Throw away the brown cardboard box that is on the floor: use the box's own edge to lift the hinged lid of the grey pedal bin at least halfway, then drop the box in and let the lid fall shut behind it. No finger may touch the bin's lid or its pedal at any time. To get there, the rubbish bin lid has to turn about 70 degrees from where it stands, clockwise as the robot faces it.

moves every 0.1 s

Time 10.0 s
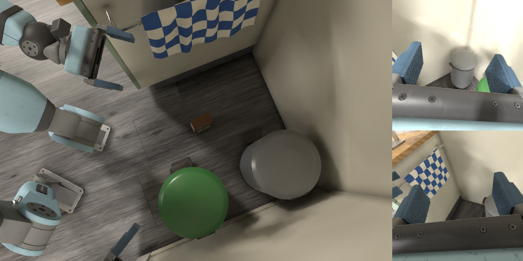C583 R484636215561507579578508438094e358640156 L462661300597507477476514404094e333624353

hold
Le503500505
Le508499514
Le512498521
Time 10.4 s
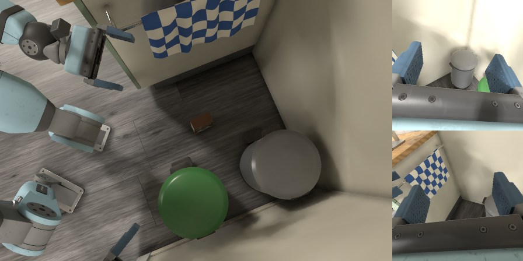C583 R484636215561507579578508438094e358640156 L462661300597507477476514404094e334624356

Le515498524
Le518497526
Le520496527
R499499501 L506499500500498500500e516501513
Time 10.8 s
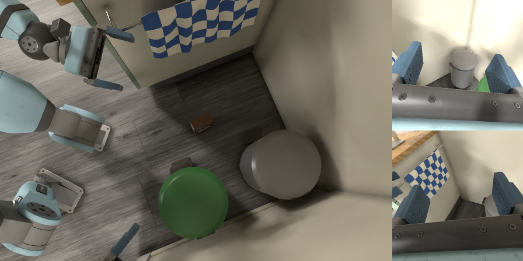C583 R484636215561507579578508438094e358640156 L463661300597507477477514404094e342623367

R498497504 L518496499499495501500e505511487
R498496506 L532494497497492502500e500522459
R497494507 L543494496497489502500e502529438
R496493508 L549498496497487503500e511531429
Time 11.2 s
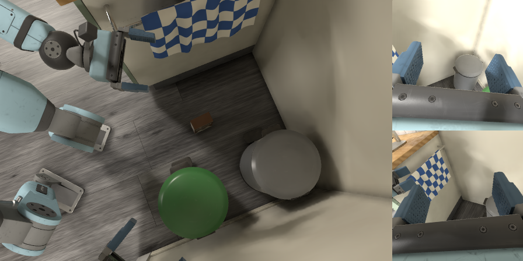C583 R483634217561507579578508438094e358640157 L478659299599509491490510401094e344631352

R496493509 L551504495496487503500e523529432
R496493510 L550512493496486503500e533525442
R496492511 L547520492496486503500e540521451
R496492511 L543527492496486503500e542516458
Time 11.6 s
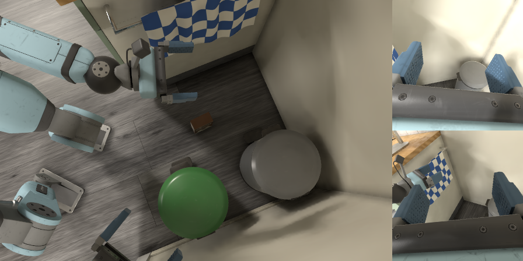C583 R481631222561507579578508438094e358640157 L499666296599513510510503401094e358643326

R496492511 L540532492497486503500e546513469
R496493510 L536536490497488503500e547509479
R497493509 L531539490498492502500e544506486
R497493508 L524535492499496502500e537504491
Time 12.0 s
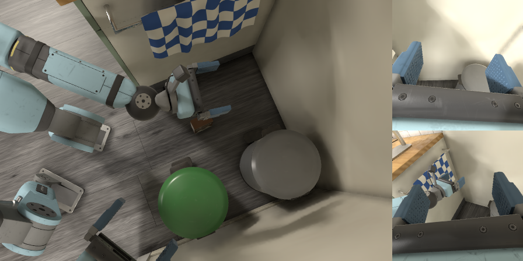C583 R480628226562507579578508438094e358640157 L515682292595517525525500403094e378647316

R497495506 L517528494
R498497505 L510517496
R499498502 L504507498500500500500
hold
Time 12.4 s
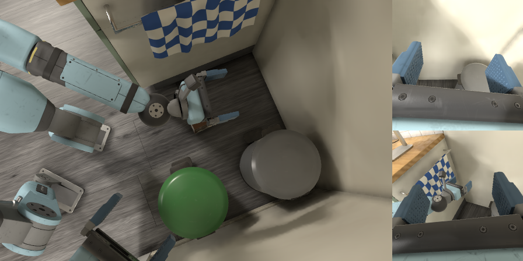C583 R479626228561507579578508438094e358640157 L518688290595517525526500403094e387648315

L499500500
hold
hold
L500501500
L501504501499499501500
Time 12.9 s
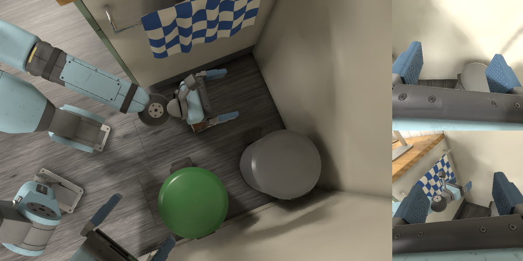C583 R479626228561507579578508438094e358640157 L518688291595517525526500403094e387648315

L503511503498498504500e506500498
L505522505496496507500e512500498
L507534508494494510500e519500497
L508543511492492514500e524499495
